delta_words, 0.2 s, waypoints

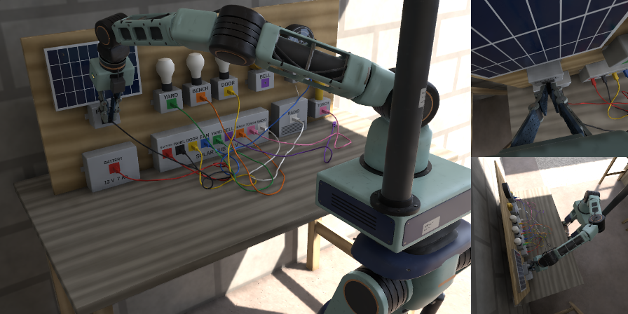R -358 448 1247, -27 87 42, 84 0 54, 11. Base. Camera 684, -1 43 90, 100 3 0

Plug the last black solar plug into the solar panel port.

R left 7 down 1 away 11 tipaway 1 tipleft 1 close 11 B501500500
